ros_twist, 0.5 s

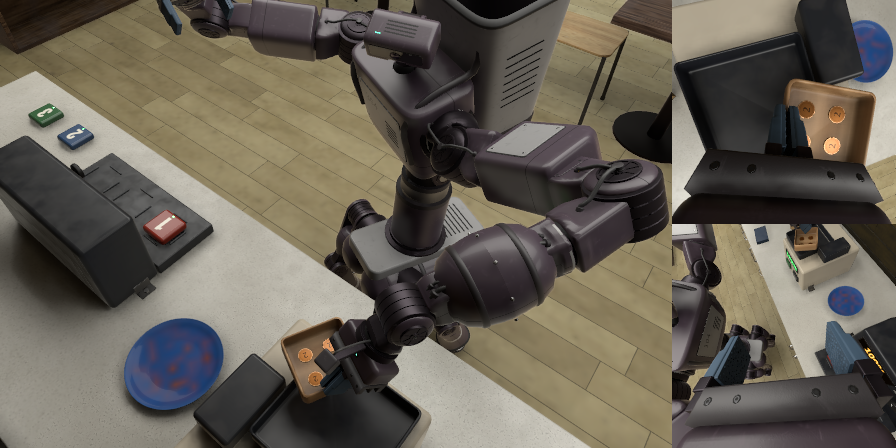R 551 -88 1401, -16 80 -57, 98 20 1, 94. L 566 555 1121, 60 0 -80, 0 -100 0, 3. Camera 699 842 1879, -27 -59 -76, -91 41 1

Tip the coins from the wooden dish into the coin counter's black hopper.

right_twist: {linear: {x: 0.000, y: 0.000, z: 0.000}, angular: {x: 0.00, y: 0.00, z: 0.00}}
right_gripper: {position: 0.094}
left_twist: {linear: {x: 0.004, y: 0.036, z: 0.000}, angular: {x: -0.01, y: 0.00, z: 0.03}}
left_gripper: {position: 0.000}
